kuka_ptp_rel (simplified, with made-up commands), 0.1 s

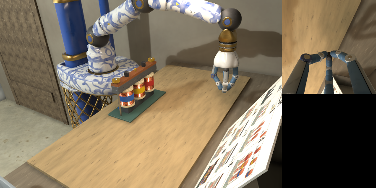R joints -7 55 9 53 -8 71 16, 664 123 74, 1 0 -100, 100 -2 1, 10, tips 0 -12 145, 11 6 146, -11 7 146. Torso joints 531. Base. Camera 1045 -655 498, -66 60 -46, 70 71 -9

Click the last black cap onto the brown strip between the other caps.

PTP_REL {A1 1.19, A2 -3.93, A3 0.01, A4 4.34, A5 0.53, A6 -0.34, A7 0.08}
GRIP(9.0)
